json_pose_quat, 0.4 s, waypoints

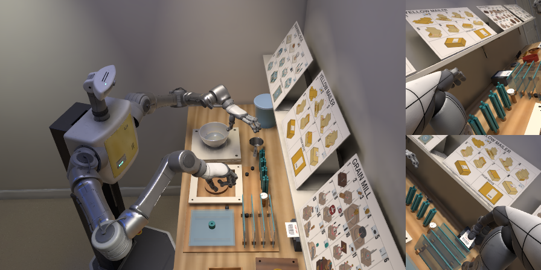R 622 -97 353, 14 10 -98, 80 57 17, 40, tips 14 23 134, 26 79 135, 7 79 135, -11 44 71. L 562 364 236, 27 -32 -91, -90 25 -36, 104, tips 6 39 115, 25 -142 111, 6 -142 113, -11 -143 108. Base. Camera 977 -1055 1432, -31 71 -63, 93 36 -6
{"right": {"position": [0.622, -0.097, 0.353], "rotation": [0.039, 0.458, 0.885, 0.077], "gripper": 0.040, "thumb": [0.014, 0.023, 0.134], "index": [0.026, 0.079, 0.135], "middle": [0.007, 0.079, 0.135], "ring": [-0.011, 0.044, 0.071]}, "left": {"position": [0.562, 0.364, 0.236], "rotation": [0.018, -0.572, 0.792, -0.212], "gripper": 0.104, "thumb": [0.006, 0.039, 0.115], "index": [0.025, -0.142, 0.111], "middle": [0.006, -0.142, 0.113], "ring": [-0.011, -0.143, 0.108]}, "base": [0.000, 0.000, 0.000]}

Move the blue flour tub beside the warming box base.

{"right": {"position": [0.622, -0.097, 0.352], "thumb": [0.014, 0.024, 0.134], "middle": [0.007, 0.078, 0.135]}, "left": {"position": [0.504, 0.495, 0.210], "rotation": [-0.014, -0.676, 0.652, -0.344], "middle": [0.006, -0.142, 0.112]}}
